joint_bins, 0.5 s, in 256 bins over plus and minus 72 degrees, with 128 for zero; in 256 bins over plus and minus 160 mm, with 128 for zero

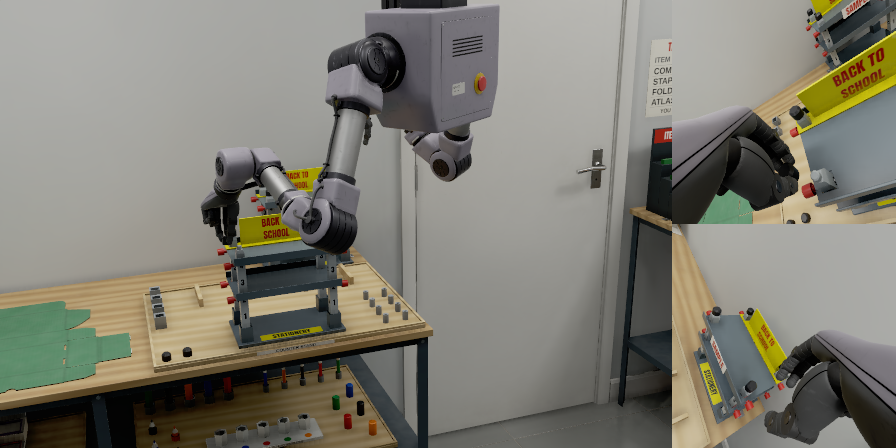R joints 13 13 127 12 -102 8, 480 -310 1250, 0 0 -100, 100 0 0, 38, tips 15 20 124, 23 73 125, 5 73 126, -11 40 66, -27 38 59. L joints -17 31 132 29 -74 0, 379 324 1139, -2 5 -100, -94 35 3, 14, tips 14 -32 124, 22 -60 126, 5 -61 125, -12 -42 56, -28 -40 51. Torso joints 726. Base. Camera -992 1493 1738, 63 -72 -31, -76 -65 -4

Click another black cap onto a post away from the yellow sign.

128 128 128 128 128 128 102 128 128 128 128 128 128 128 128 128 128 128 128 128 128 128 122 125 135 124 130 134 0 128 128 128 128 128 128 128 128 128 128 128 128 128 128 128 128 128 128 128
